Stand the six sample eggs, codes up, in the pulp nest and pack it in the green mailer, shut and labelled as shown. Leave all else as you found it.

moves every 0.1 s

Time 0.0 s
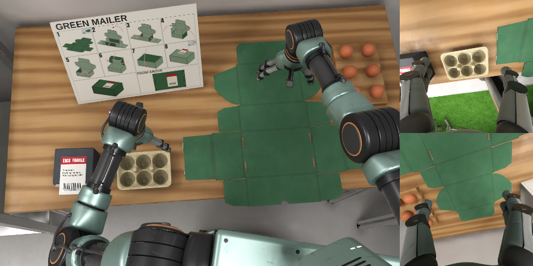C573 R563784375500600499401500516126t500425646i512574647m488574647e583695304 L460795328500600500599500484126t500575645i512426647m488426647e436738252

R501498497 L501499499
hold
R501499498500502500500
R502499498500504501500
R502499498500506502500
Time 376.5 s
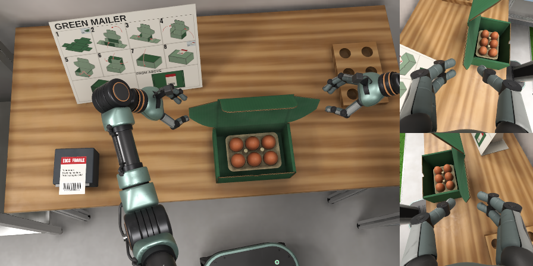C573 R592776356433574506509501600040t500471645i512528647m488528647e639749274 L489776349566574514522499402040t500529646i512472647m488473647e473740264

R491509502499500500500t500506500i500494499m500494499 L509509501499499500500t500495500i500505500m500505500
R482519504t500510500 L517519503498498500500
R478523504499500500500t500505500i500494500m500495500 L521524503t500495500i500505500m500505500
R482519502t500505500i500495500m500496500 L517519503499499500500t500495500i500505500m500505500
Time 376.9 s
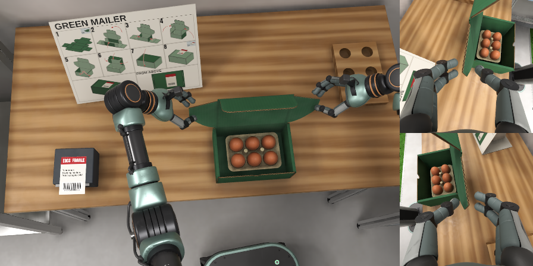C573 R585784357432574504509503600027t500478645i512522647m488523646e633751275 L495784350566574514524497403030t500524646i512477647m488477647e477741265

R489510499t500505500i500496500m500496500 L511510501t500495500i500505500m500505500
R496503498i500495500m500495500 Lt500495500i500505500m500505500
Rt500505500i500495500m500496500 Lt500495500i500505500m500505500
Rt500505500i500495500m500496500 Lt500495500i500505500m500505500
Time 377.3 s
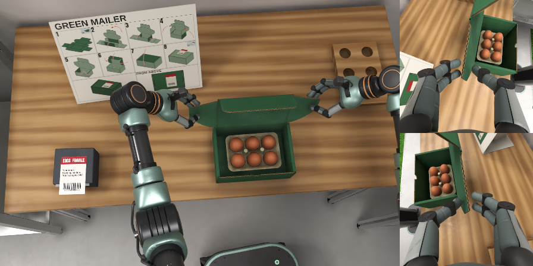C573 R583786357433574505509502600016t500484645i512517647m488518646e630751275 L497785351566574514524496403018t500518646i512483647m488483647e479742265

Rt500505500i500495500m500495500 Lt500495500i500505500m500505500
Rt500505500i500495500 Lt500495500i500505500m500506500
Rt500505500i500495500m500496500 Lt500495500i500505500m500506500
Rt500505500i500495500m500495500 L500499498t500495500i500505500m500506500
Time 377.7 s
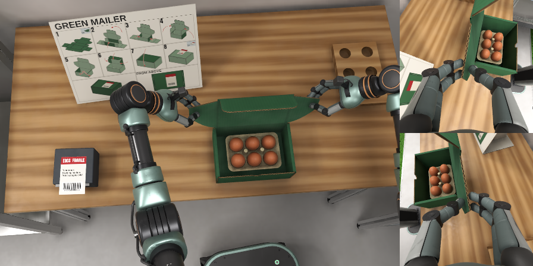C573 R583786357433574504509502600005t500489646i512511647m488513646e630751275 L497785351566574514524496403006t500512646i512488647m488490647e479742265

Rt500499500i500495500 Lt500495500i500505500m500506500
Rt500499500i500495500m500495500 Lt500495500i500505500m500506500
Ri500499500m500495500 Lt500499500i500505500m500501500
Ri500501500m500495500 Lt500494497i500504498m500505497
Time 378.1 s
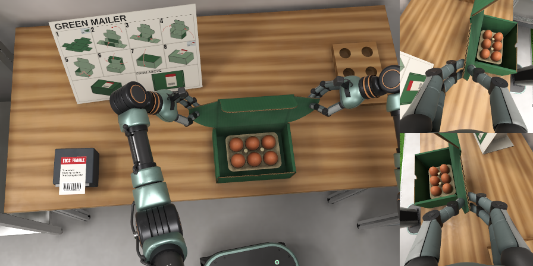C573 R583786357433574505509502600002t500489646i512508647m488508647e630751275 L497785351566574514524497403001t500510646i512492648m488492648e479742265

Rt500503499i500497499m500499499 Lt500488494i500508496m500510495
Rt500509496i500492497m500495497 Lt500483491i500511494m500513493
Rt500515493i500488495m500491495
R500499497499502500500t500516492i500488495m500489495 L500498498499498499500i500511495m500513494
R500497490494510501500 L501497490495490498500
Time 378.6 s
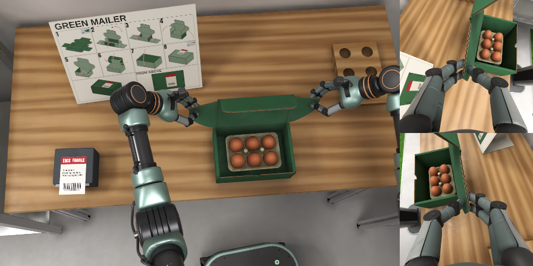C573 R583786357433574505510503599000t500491645i512506646m488507646e630752275 L497786350566574514525496403000t500508645i512493646m488493647e479742265

R499495482490519502500 L503495482491481497500
R497494475488524503500 L507494475489476496500
R494493473489525504500 L510494474490476494500
R490494474490523505500 L514495476491477493500
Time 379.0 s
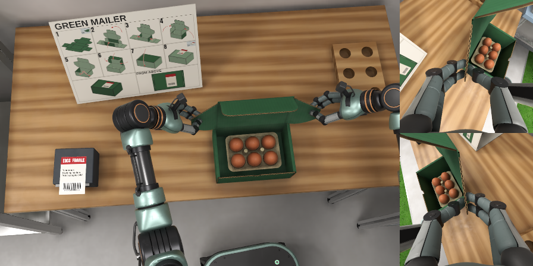C573 R582784349433573514539518590000t500491645i512505646m488507646e634757263 L499784343564573523552482416000t500508645i512494646m488493646e479752252

R487497476491522506500 L517496478492478492500
R484499477492522508500 L519499479493478491500
R483500476492522509500 L520500479494478490500
R481503474493522510500 L522503478495478489500
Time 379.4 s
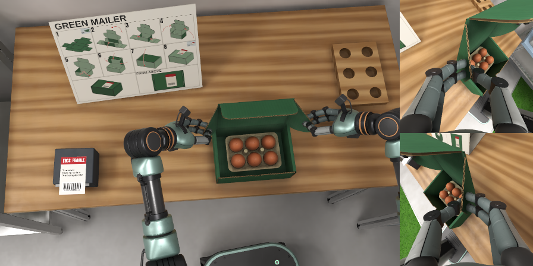C573 R577784340433569527563533570000t500490645i512505646m488506645e634761248 L506783334562569536572467439000t500509646i512493646m488494646e484760236

R480507474495521511500i500489495m500492497 L523507477496479488500
R480514471494522514500 L523514475496479485500m500511496
R481521470494521515500 L524521473496480483500
R486524473498514512500 L518524475500486487500
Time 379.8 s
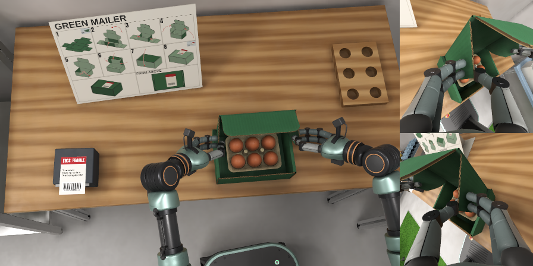C573 R570787329434560545575548546005t500487646i512508646m488510647e626764226 L514787325559560553580452465006t500512647i512491646m488489648e492764217

R493523480503505507500m500486494 L510523481504495493500t500479489m500517493
R497522486506499504500 L505522486506501497500
R498522488506497502500 L504523488506503498500
R498522490506497502500 L503523490507503499500
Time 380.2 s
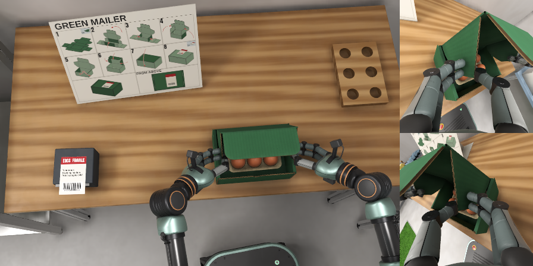C573 R569795323434553554575547546006t500487646i512509647m488511647e623762214 L516795319558553562581453465007t500513647i512490647m488488648e495764204

R499522492506497502500 L502522492506503499500
R499521494506496501500 L502521494506504499500
R499518496506496500500 L502518496505504500500
R499512498 L501512498503504499500
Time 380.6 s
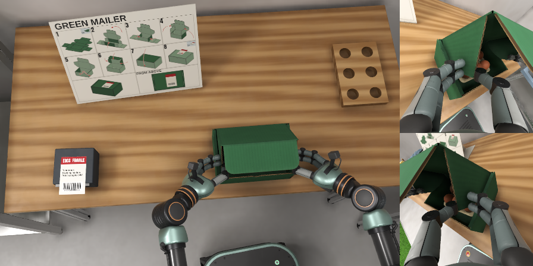C573 R570802320434547558575541552006t500487646i512510647m488510647e623761209 L516801316557547567582459459007t500513647i512489647m488488648e496764199

hold
Ri500484493m500487495
L502503501
L502502500499502498500
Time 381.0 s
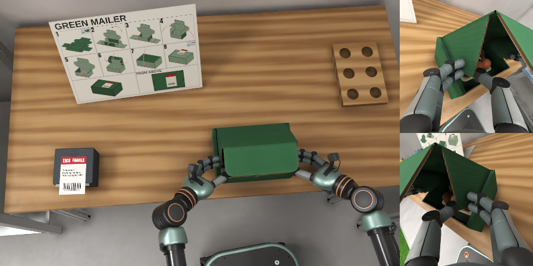C573 R570803320434547558575541552006t500487646i512510647m488510647e623761209 L516803316558547567581459458007t500513647i512489647m488488648e495764199

L502502500
hold
hold
L502505498500502498500
Rt500514494i500488496m500491497 L502508497501502498500t500481491i500512496m500517493
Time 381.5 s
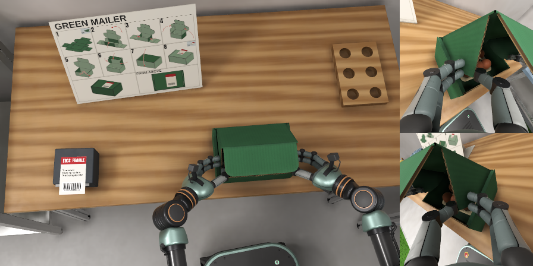C573 R570803320434547558575541552006t500487646i512510647m488510647e623761209 L516803316557546568582460459007t500512647i512489647m488488648e496764199

Rt500505498i500496499m500497499 L502509496501502498500t500482492i500511496m500516494
R499500499t500499500i500501500m500501500 L501509497501503499500t500483493i500510497m500515494
R500499493t500498500i500502500m500502500 L501508498t500484493i500509497m500514494
R502498485t500497500i500503500m500503500
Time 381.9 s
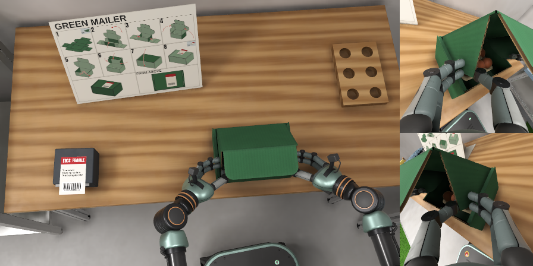C573 R570803318433547557574542553010t500485647i512512647m488513647e624761208 L516804315557544569582461457007t500513647i512490647m488489648e496764198

R505498479t500496499i500504499m500503499 Lt500485494i500508498m500513495
R509497477500498500500i500504499 Li500507498
R519490484502494499500t500490499i500511499m500510499
R527481493503489497500t500483499i500518500m500518500
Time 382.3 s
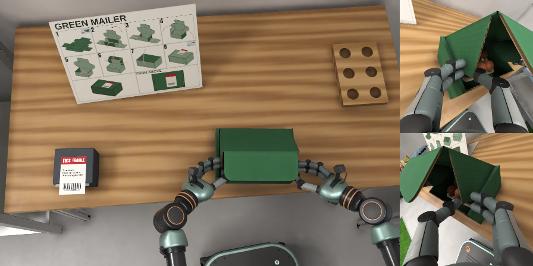C573 R574801310431547555572541556020t500480646i512517646m488517646e631757203 L516804315558544569581461457005t500511646i512491647m488488648e496764198

R528472501505480493500t500482499i500519500m500519500
R521467507507472490500t500489500 Lt500487495
R512462512509467489500
R502462515509468489500 Lt500488495
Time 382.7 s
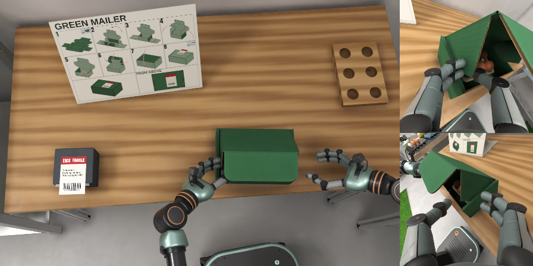C573 R583789312421552533552527581054t500463646i512535647m488535646e656752218 L516804315558544569581461457005t500511646i512490647m488488648e495764198

R491463517509467488500
R481470517508468488500
R471481516508468489500
R463491513508470489500
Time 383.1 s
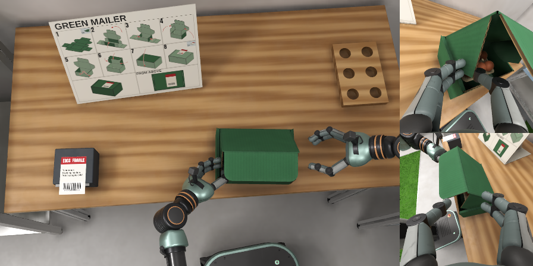C573 R576777318422562503512510599056t500463646i512536647m488536646e645759242 L516804315558544569581461457005t500511646i512491647m488489648e495764198

R459497510505478492500
R462500507502490496500
R476505503501497498500
R493509500
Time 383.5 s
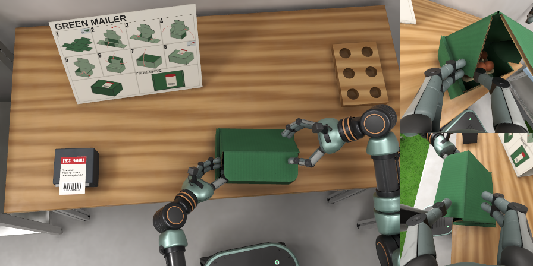C573 R562776321427568491492504600056t500463646i512536647m488536646e619762253 L516804315558544569581461456005t500511646i512491647m488489648e496764198

R501507499500500500500
hold
hold
hold
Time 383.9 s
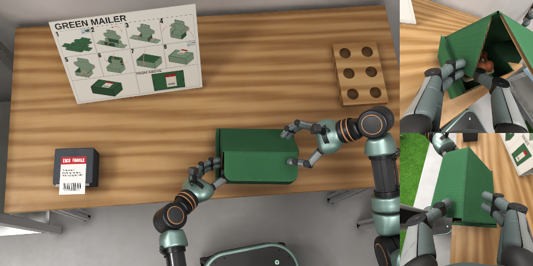C573 R562779321427568491492504600056t500463646i512536647m488536646e619763252 L516804315558544569581461456005t500511646i512491647m488489648e495764198

R500503495500503500500 Lt500485493m500515494
R501506490500505500500 Lt500481491i500510496m500518493
R501508487500507500500 Lt500480490i500511495m500518492
R501507488499506500500
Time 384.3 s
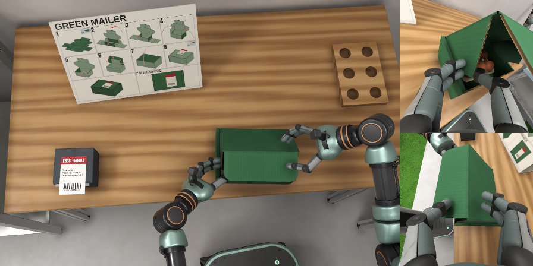C573 R562781319427568495497504600056t500463646i512536647m488536646e620764246 L516804315558544569581461457004t500511646i512491647m488489648e495764198

R501504493499504500500 L501501499
L501498499t500486494i500508497m500514495
R500500500 L501498499t500496498i500502499m500505498
L501499499499501498500t500502500i500499500m500499500
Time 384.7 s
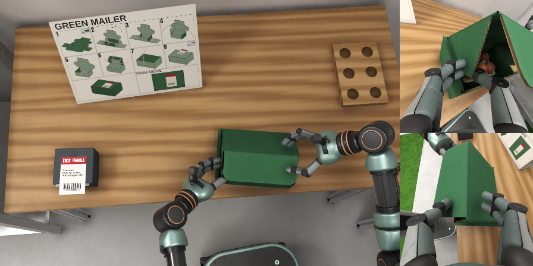C573 R562782317427568498502506600056t500462646i512536647m488536646e620764243 L516804315558545568581461457004t500510646i512491647m488488648e496764198

L501499499t500503500i500497500m500498500
Lt500504500i500496500m500497500
Lt500504500i500495500m500496500
Rt500500499 Lt500511500i500489500m500489499
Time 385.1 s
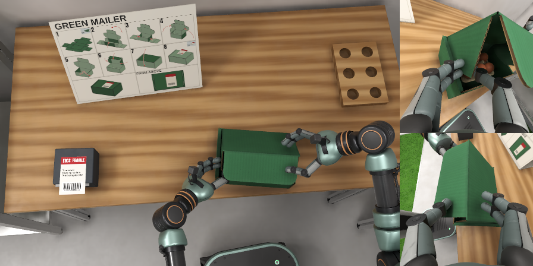C573 R562782317427568498502505600056t500463646i512536647m488536646e620764243 L516804315559544567580459457010t500514646i512488647m488486648e495764198

Li500489500m500488498
Li500492500m500488498
hold
L500500498
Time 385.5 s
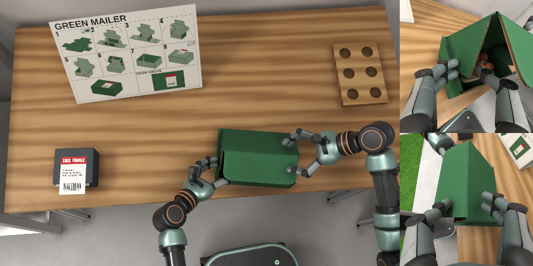C573 R562782317427568498502505600056t500463645i512536647m488536646e620764243 L516804315559544567580459456030t500524646i512477647m488477645e495764198

L498499491m500494501
Rt500500501 L496499482
L495498476m500499502
R500499499501500500500 L492497477m500504501
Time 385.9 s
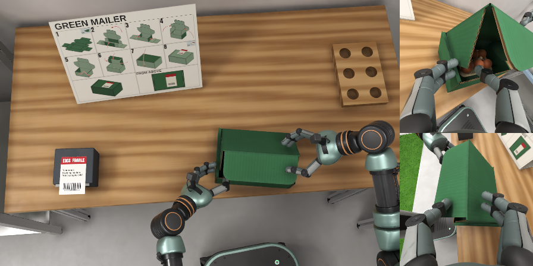C573 R562783317427568497502506600056t500462645i512536647m488536646e620764243 L515804310559544567580459456033t500524646i512477647m488472646e493762193

R500499499 L479495485
L468495497499501500500m500504500
L474499515492504500500
L489505529483506501500
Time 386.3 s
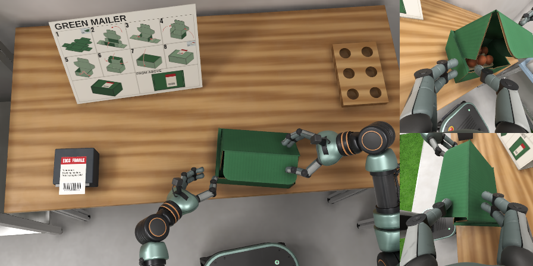C573 R562782316427568498502505600056t500463646i512536647m488536646e620764243 L505802307561547564579457456031t500524646i512477647m488476647e481761193

L498508537479507501500m500501500
Rt500501500 L502509535479507502500
L508511524487505501500
L512514513
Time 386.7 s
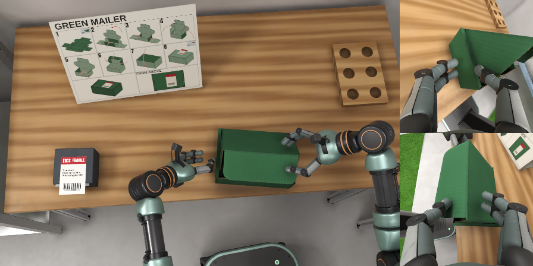C573 R562782317427568498502505600056t500462646i512536647m488536646e620764243 L506807321565562544576447462030t500524646i512477647m488477647e483763217

L509514503
L504510500500500501500
L500509499
L500509500
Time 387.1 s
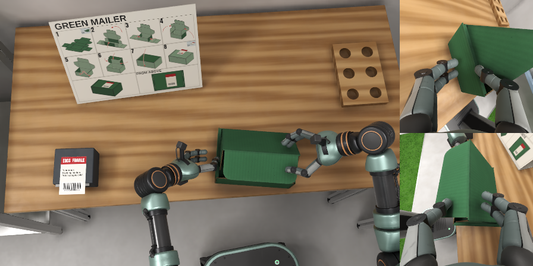C573 R562782317427568498502505600055t500463646i512536647m488536646e620764243 L508811322565563543576447462031t500524646i512477647m488477647e486763220

L500508499
Lt500497499
Rt500500499 L501507498t500496499
Lt500495499
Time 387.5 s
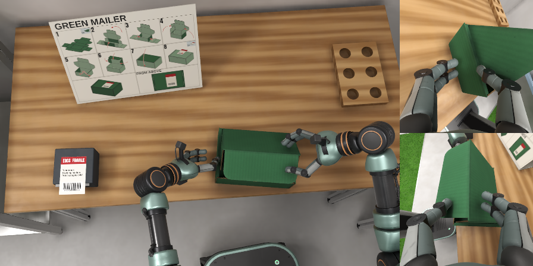C573 R562782317427568498502505600055t500463645i512536647m488536646e620764243 L508812323566562543575447461034t500528645i512477647m488477647e486763221

Lt500494500
Lt500493500
Lt500492500
R501500501 Lt500492499
Rt500499501 Lt500491499
hold
Lt500491498
Lt500491498
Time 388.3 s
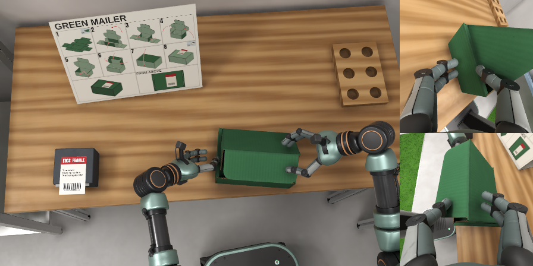C573 R562782317427568498502505600056t500462646i512536647m488536646e620764243 L508812322566562543575446461033t500526646i512477647m488477647e486763221

R501500498503501502500t500502500i500498500m500498500 Lt500490498
R501501496508502506500t500508499i500494500m500494500
R501503494512503508500t500514497i500490498m500490498 Lt500490498
R501503494514503509500t500501500i500499500m500500501 Lt500489498
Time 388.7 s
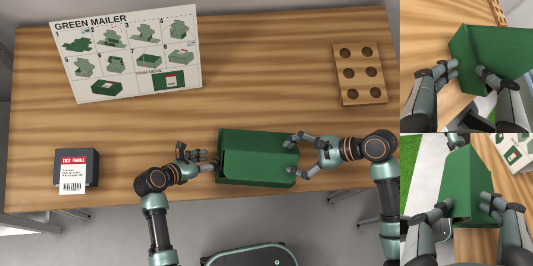C573 R563783316423563506504496600045t500468645i512531646m488531646e624764237 L508812322566562543575446461032t500526646i512477647m488477647e486763221

R500504495516503507500m500502501
R500506496518502503500t500494502m500503501
R499507497520501500500t500497501i500501500m500499500
R499508498522500498500 Lt500489498
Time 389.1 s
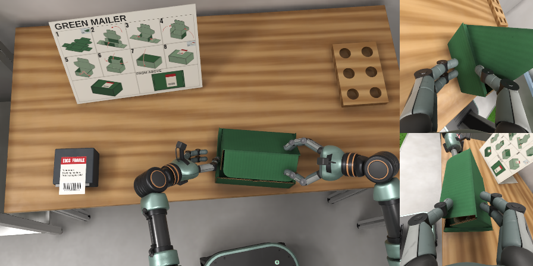C573 R563784314420555523508471595050t500466646i512533646m488533647e627764224 L508812322566561543575446461031t500525646i512477647m488477647e486763221

R499510498522500498500t500503499i500498500m500497499
R500511498523500498500t500510498i500493499m500492498 Lt500489497
R500512497524500498500t500516496i500488498m500488497
R499514496525500498500t500516496i500489498m500487498
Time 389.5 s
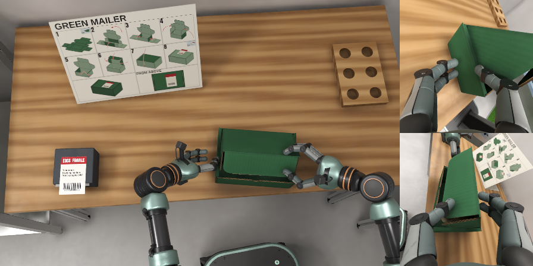C573 R562788313421547539506442581040t500472644i512528646m488530646e625762213 L508812322566561543575446461031t500524646i512477647m488477647e486763221

R499516494524500498500t500514497i500489498m500487498
R499518491520500499500t500507499i500493499m500491499
R500520490517500499500t500503500m500494499
R500519492515500499500t500499501i500498500m500497500
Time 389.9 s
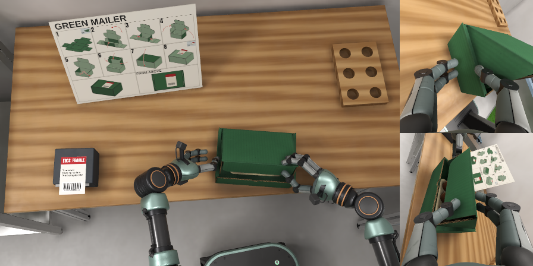C573 R562794310421536551505422563026t500480643i512523645m488524646e622759204 L508812322566561543575446461031t500524646i512477647m488477647e486763221

R500518494513500499500i500499500m500499500
R500517495511500499500t500501500i500501500m500501500
R499515493501500499500t500500499i500501500
R499510490487500501500t500498500i500503500m500502500
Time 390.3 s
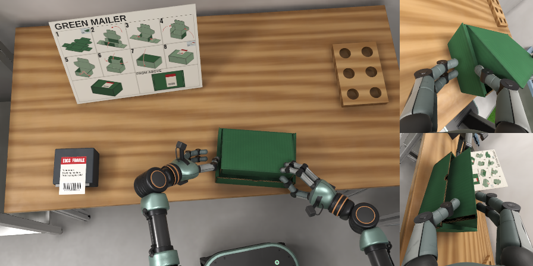C573 R562801307422529556504413550029t500479644i512524646m488526646e621758201 L508812322566561543575446461031t500524645i512477647m488477647e486763221

R498506488477500502500t500497500i500503500m500502500
R499505487474500502500t500493500i500505500m500503499
R499506489474500501500t500487501i500510500m500508499
R499508494474500502500t500488501m500507499
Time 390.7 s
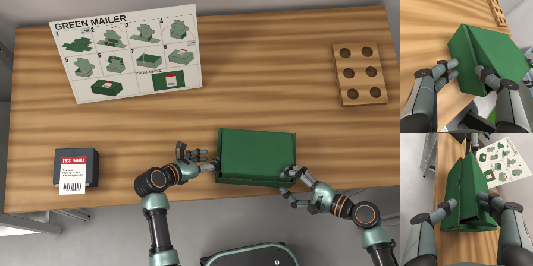C573 R562804301421544543506435576044t500472644i512530646m488536647e622758201 L508812322566561543575446461030t500524645i512477647m488477647e486763221

R499511499480500502500t500491501m500504499
R500515501490500501500t500495501i500504501
R500516501
R499513501m500499501
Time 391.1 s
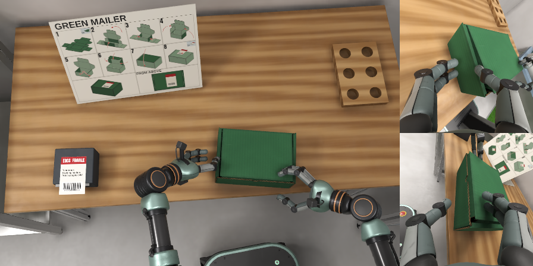C573 R562809301420549535507450586059t500463645i512537647m488541646e622760205 L508812322566561543575446461030t500524645i512477647m488477647e486763221

R499509501m500498501
hold
R500497501m500497501 L499504498
R500487501m500496500 L499495498
